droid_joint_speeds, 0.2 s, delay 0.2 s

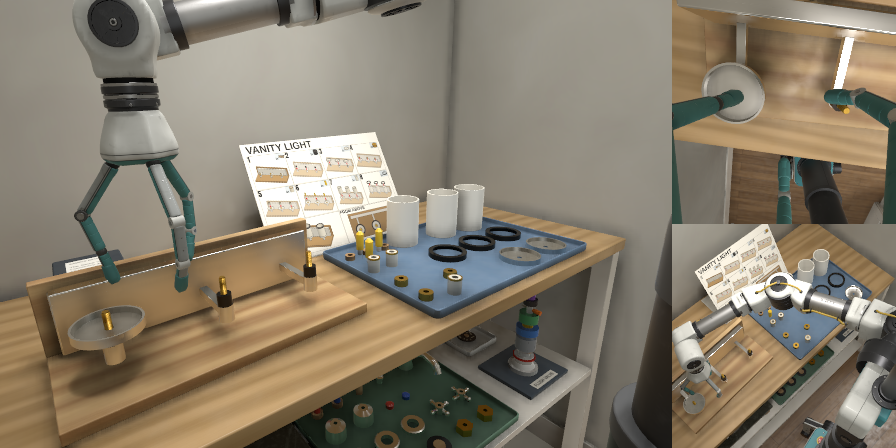R joints 83 0 -101 60 -91 77 3, 548 151 158, 1 0 -100, -54 -84 0, 100, tips 0 -56 199, 49 28 199, -49 28 199. Torso joints 514. Base. Camera 36 350 369, 66 -69 -30, -73 -68 -3

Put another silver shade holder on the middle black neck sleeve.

[0.07, 0.63, -0.05, 0.72, -0.09, -0.05, -0.05, 0.43, 0.000, 0.000, 0.000, 0.000, 0.000, 0.000, 0.000, 0.000, 0.000, 0.000, 0.000, 0.000, 0.00]
